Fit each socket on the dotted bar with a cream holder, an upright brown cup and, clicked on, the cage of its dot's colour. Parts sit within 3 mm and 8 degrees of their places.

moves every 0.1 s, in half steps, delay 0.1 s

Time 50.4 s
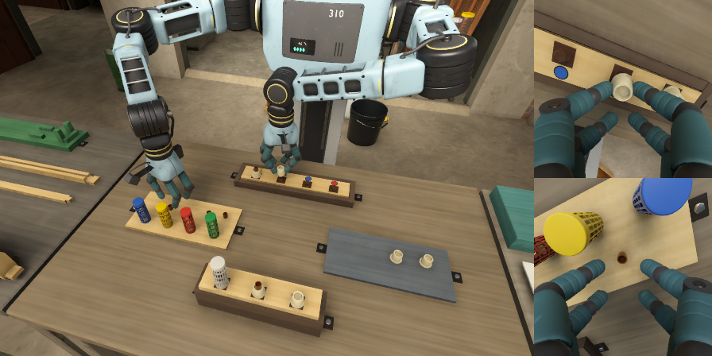C544 R443636382500600499420500560034t519475631i519525631m481525631r481475631e420564453 L510632405500600500401500489016t519516631i519483631m481487631r481513630e582558388

hold
R503508501t500505500i500495500m500496500r500504500 L505506501
R502516499 L507512500
R502524499t500505500i500495500m500496500r500504500 L507516500
R502524499t500505500i500495500m500496501r500504501 L504518500
R500520500t500505500i500495500m500496501r500504501 L503516501
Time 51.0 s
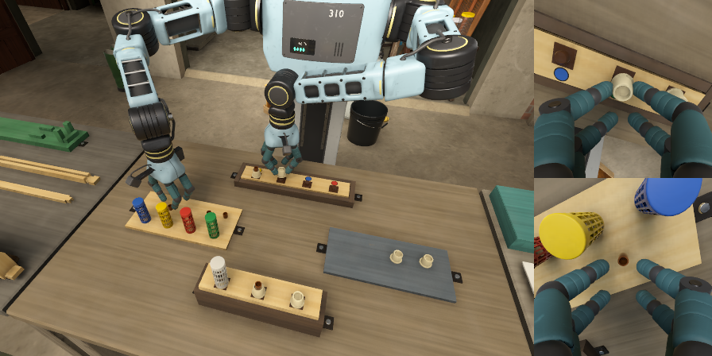C544 R443639382500600500420500560024t519480631i519520631m481521631r481479631e421565452 L511633405500600500401500489016t519516631i519483631m481487631r481513630e583559387

R501514502t500505500i500495500m500496500r500504500 L503514501
R501508502t500505500i500495500m500494500r500506500 L503514501
Rt500505500i500495500m500494500r500506500 L503512501
Rt500505500i500495500m500495500r500505500 L501510502
Rt500501500i500498500m500498500r500502500
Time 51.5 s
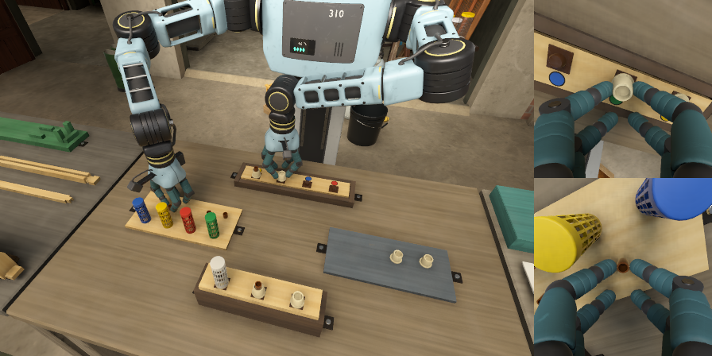C544 R443641381500600500420500560010t519487631i519514631m481514631r481486631e421565452 L511636404500600500401500489016t519516631i519484631m481487631r481513630e582560388

R503494501t500502499i500496499m500497499r500503499 L503504501
R503488501i500496498 L503502501
R503476501t500504499i500494498m500496499r500504499
R503468501i500495498
R502472503
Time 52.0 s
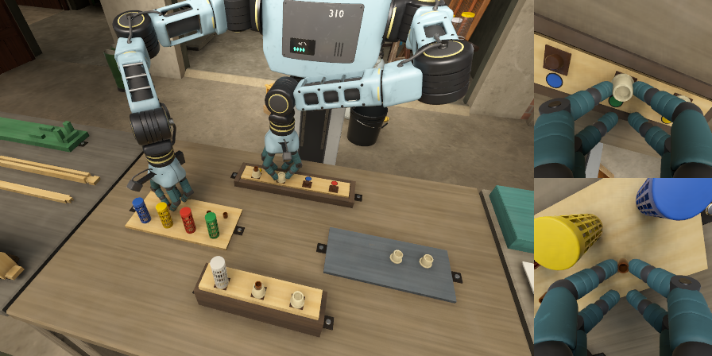C544 R443640381500600499420501560008t519488631i519513631m481510630r481490630e421565453 L511637404500600500401500489016t519516631i519484631m481487631r481513630e582560388

hold
hold
R503496501
hold
hold
L503498501t500498500i500501500
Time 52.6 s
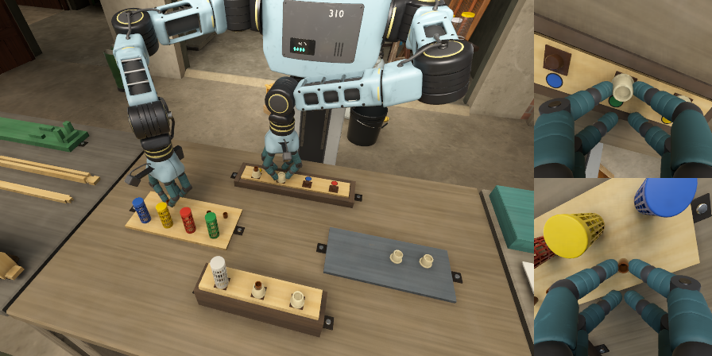C544 R443637381500600499420500560008t519488631i519513631m481509630r481491630e421564453 L511637404500600500401500489016t519516631i519483631m481487631r481513630e582560388

R503496501 Lt500499500i500499500
R506486503 L503496501t500502500i500498500m500498500r500502500
R516474507 L504494502t500505500i500496500m500495500r500505500
R544460516 L504486502t500511500i500489500m500488501r500512501
R578452526 L504476500t500511499i500490500m500487500r500513500
R615454537e507480484 L518464487500498500500i500493500r500510500
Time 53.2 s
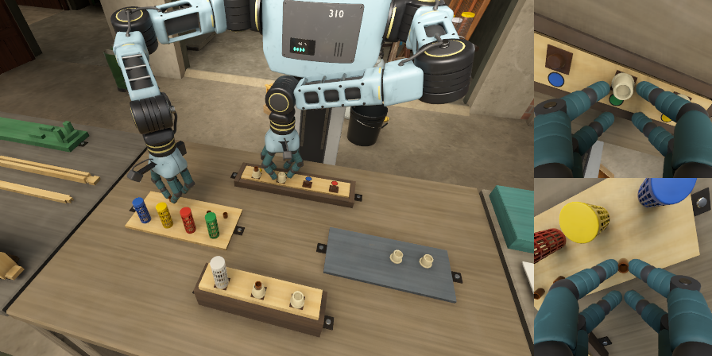C544 R448632383500600499420501560008t519488631i519513631m481509630r481491630e420563453 L511635404500600500401500489034t519525631i519475631m481478631r481522631e583560387

R640462545 L538456466500496500500t500503500m500494500r500506500
R655472550 L569462436500494500500
R664480554 L596474411500492500500
R667486555 L616486393500492500500
R667492555 L625492385500490500500
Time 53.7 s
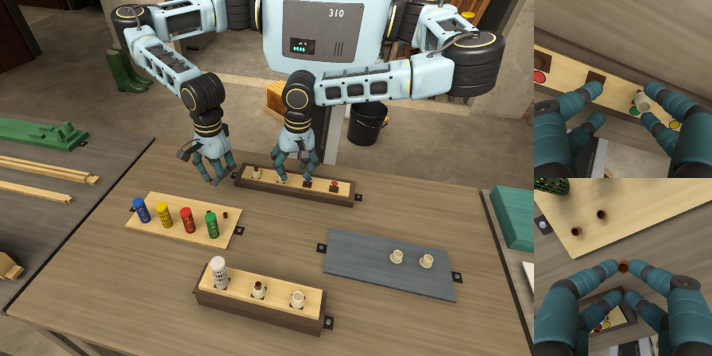C544 R476627392500600499420500560008t519488631i519513631m481509630r481491630e424560447 L523629392499600500401499485039t519528631i519472631m481473631r481528631e598556386

R667496555 L629496380499490498500
R662498555502500499500e574504417 L631498379499490498500
R649502552e577504422 L633500378499490498500
R629504545 L633500378499488498500
R594510533 L631500379499488498500
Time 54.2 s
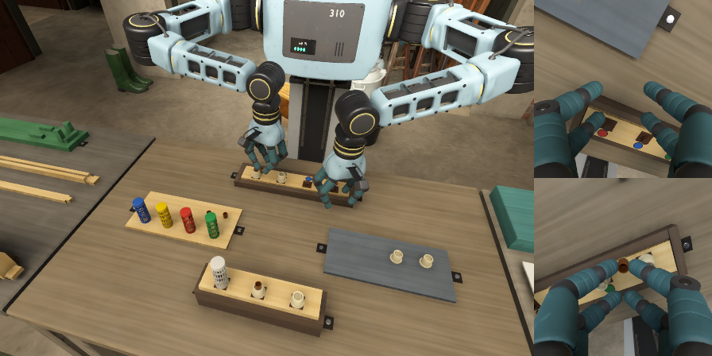C544 R506626401499600499420500560008t519488631i519513631m481509630r481491630e437561432 L548629369499600500402499479039t519528631i519472631m481473631r481528631e619556390

R563512524 L627504381499488498500
R533510513 L614514394499490498500e538506517
R516506507 L596524411499492498500e523506512
L567532440e509512504
L540532465e500514500
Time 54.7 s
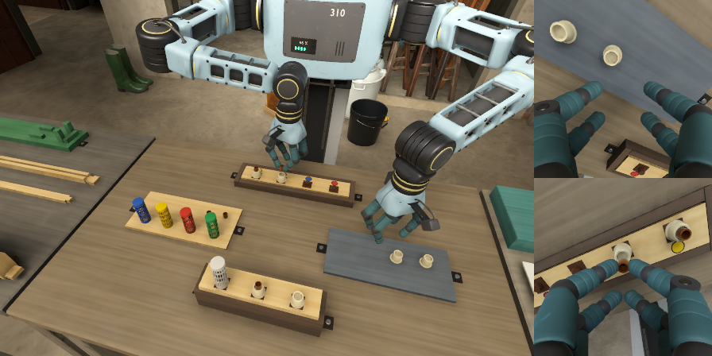C544 R514628404500600500420500560008t519488631i519513631m481509630r481491630e442563428 L569632349500600501404500472039t519528631i519472631m481473631r481528631e627557394

L519524484
hold
hold
hold
hold
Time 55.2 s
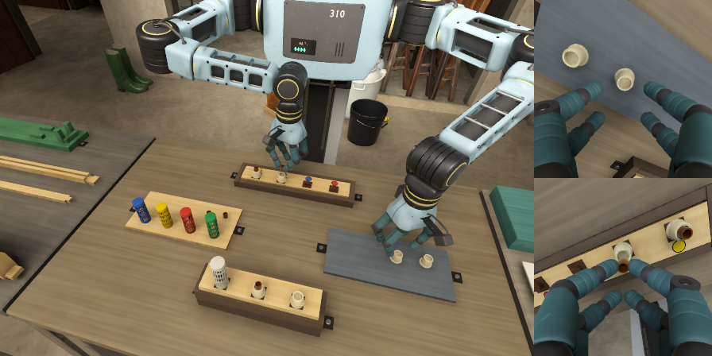C544 R514628404500600500420500560008t519488631i519513631m481509630r481491630e442563428 L571635346500600500404500472039t519528631i519472631m481473631r481528631e627558394

hold
hold
R497500502 L497498502
L495498503
R497500502 L495498503
R497500502
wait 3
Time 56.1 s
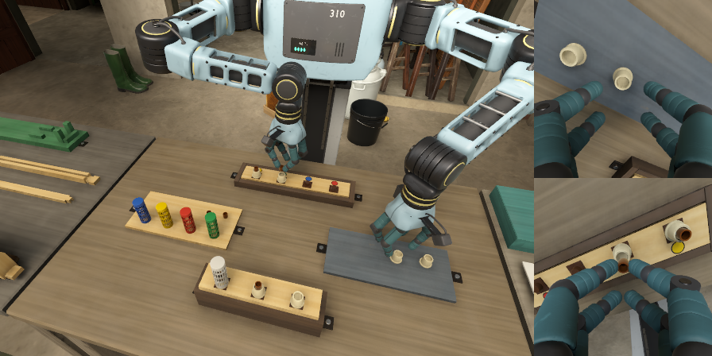C544 R514628404500600500420500560008t519488631i519513631m481509630r481491630e442563428 L570635347500600500404500472039t519528631i519472631m481473631r481528631e627558394

R501506502 L499510503t500489500i500511500m500511500r500490500
R503514501 L499520503t500488500i500512500m500512500r500488500
R503518501 L499530503t500487500i500512500m500512500r500488500
R501518502 L499530503t500494500i500505500m500506500r500495500
R499516503 L499526503t500496500i500505500m500505500r500495500
R499514503 L499518503t500498499i500503499m500503499r500498499
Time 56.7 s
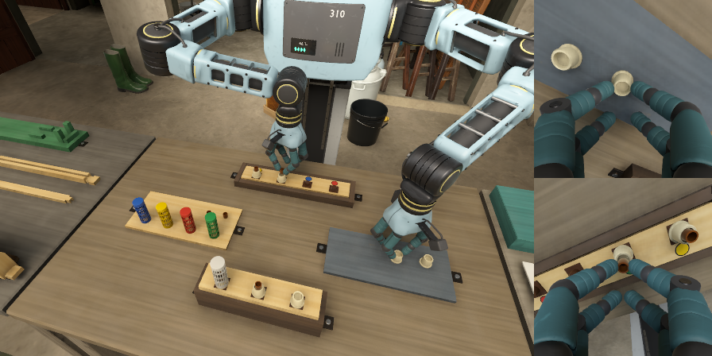C544 R514631404500600500420500560008t519488631i519513631m481509630r481491630e443564428 L570640347500600500404500472016t519515632i519483632m481485631r481516631e626560393

R499512503 L499514503r500498499
R499510503 L499508503
hold
hold
hold
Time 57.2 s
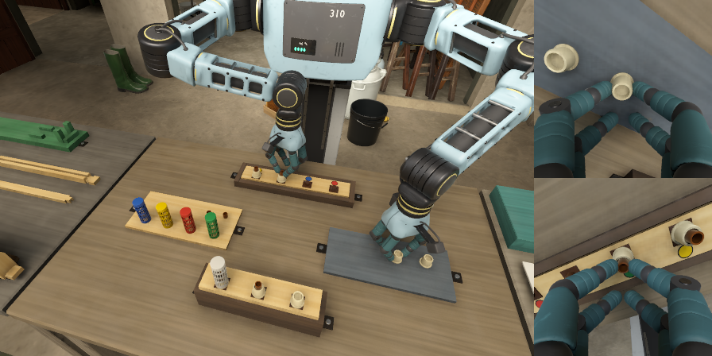C544 R514633404500600500420500560008t519488631i519513631m481509630r481491630e443565428 L570641347500600500404500472016t519515631i519483631m481487630r481514630e626561393

hold
R500500500 L501496502
L501488502
L501476502
L499468503
L499472503
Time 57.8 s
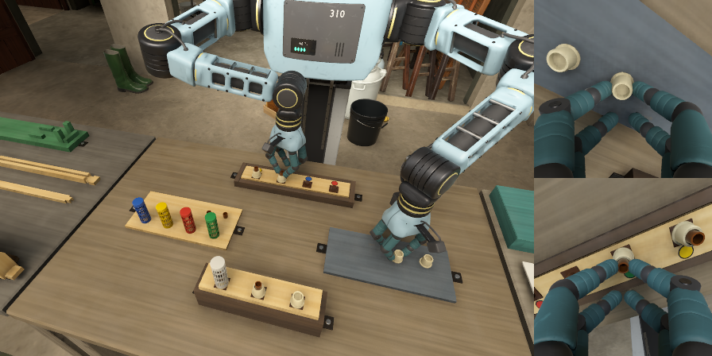C544 R514633403500600500420500560008t519488631i519513631m481509630r481491630e443565428 L570640347500600500404500472016t519515631i519483631m481487630r481514630e627560393

hold
L498490501
hold
hold
hold
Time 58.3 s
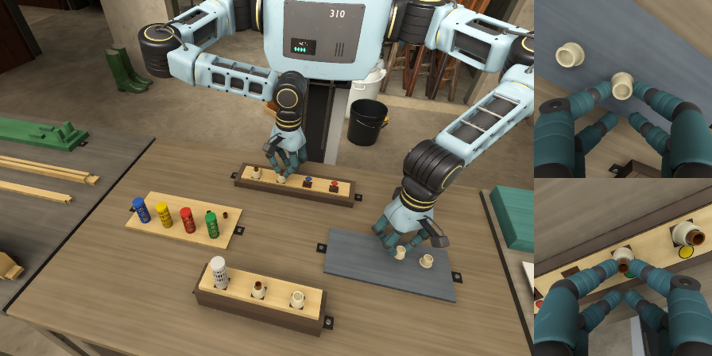C544 R514633403500600500420500560008t519488631i519513631m481509630r481491630e443565428 L570637347500600500404500472016t519515631i519483631m481487630r481514630e627559393

R499498503t500503499i500497499
Rt500501500i500499500 L499496503
R499496503t500499500i500501500m500501500r500499500 L496486509
R499494503t500496500i500503500m500504500r500496500 L486474520500502500500
R499486503t500494500i500505500m500506500r500494500 L463466547500508500500
R496478500t500487499i500513499m500514500r500486500 L437462579500514500500
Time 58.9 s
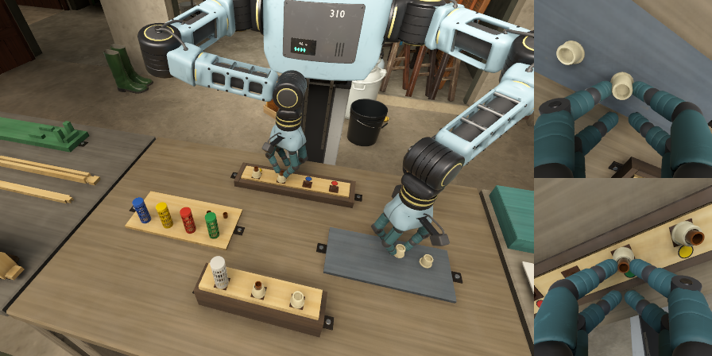C544 R514633403500600500420500560011t519487632i519514632m481510630r481490630e443565428 L570636347500600500404500472016t519515631i519483631m481487630r481514630e627559394

R478470490500498500500i500510500m500513501r500487501 L413466609500520500500
R452468477500494500500t500493500 L398474630500524500500e471482487
R416474456500490500500t500498500i500502500 L389484642500526500500e453488479
R386482440500488500500 L385490648500528500500e434486474
R363492425500486500500 L384496649502528499500
